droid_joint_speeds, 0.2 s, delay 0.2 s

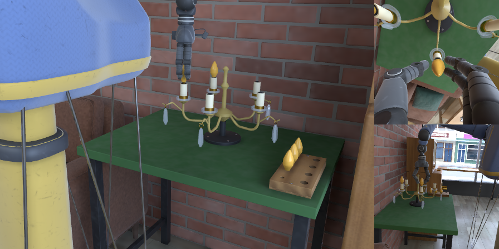R joints 108 13 -121 111 -59 7 -21, 645 41 260, -1 0 -100, -89 -46 1, 35, tips 0 -30 177, 15 28 178, -15 28 178. Torso joints 838. Base. Camera -544 -728 520, 80 51 -32, 54 -84 2

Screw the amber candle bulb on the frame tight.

[0.11, -0.10, -0.16, -0.01, 0.18, 0.08, -1.56, 0.77, 0.000, 0.000, 0.000, 0.000, 0.000, 0.000, 0.000, 0.000, 0.000, 0.005, 0.000, 0.000, 0.00]
